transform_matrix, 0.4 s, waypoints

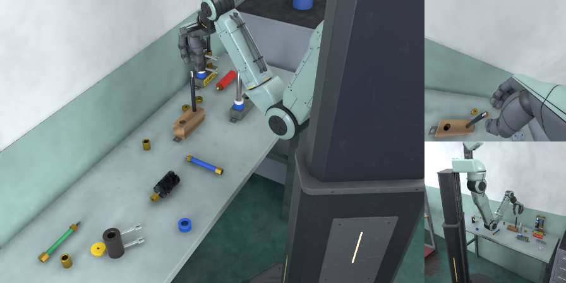R 449 352 234, 1 1 -100, 88 47 1, 35, tips 19 28 149, 30 82 150, 8 83 150, -13 48 79. Base. Camera -738 289 952, 75 1 -66, -1 -100 -3
matrix: -0.473 0.881 0.008 0.449 0.881 0.473 0.007 0.352 0.002 0.010 -1.000 0.234; gripper: 0.035; thumb: 0.019 0.028 0.149; index: 0.030 0.082 0.150; middle: 0.008 0.083 0.150; ring: -0.013 0.048 0.079
base: 0.000 0.000 0.000

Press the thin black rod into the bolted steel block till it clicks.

matrix: -0.470 0.883 0.011 0.447 0.883 0.470 0.007 0.356 0.001 0.013 -1.000 0.233; gripper: 0.031; thumb: 0.019 0.031 0.149; index: 0.031 0.081 0.150; middle: 0.008 0.081 0.150; ring: -0.013 0.049 0.079
